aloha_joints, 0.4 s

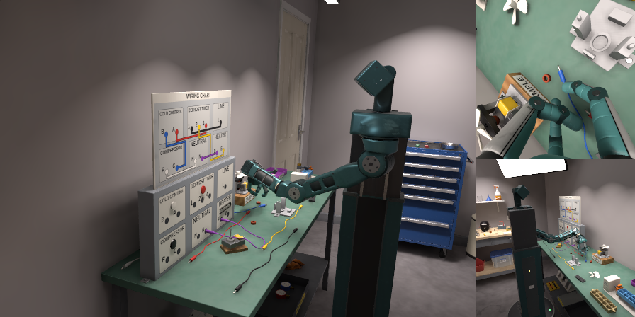R joints 106 54 55 -65 -82 -113, -249 -536 936, -50 -1 -87, 87 0 -50, 31, tips 0 30 107, 18 11 152, -18 11 152. Torso joints 588. Base. Camera 1464 16 1504, -91 -36 -21, -37 93 3
[1.849, 0.939, 0.964, -1.142, -1.431, -1.981, 0.21, 0.000, 0.030, 0.107, 0.018, 0.011, 0.152, -0.018, 0.011, 0.152, 0.588, 0.000, 0.000, 0.000]

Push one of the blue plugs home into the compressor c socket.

[1.814, 0.899, 0.967, -1.159, -1.446, -1.932, 0.21, 0.000, 0.030, 0.107, 0.018, 0.011, 0.152, -0.017, 0.010, 0.153, 0.588, 0.000, 0.000, 0.000]
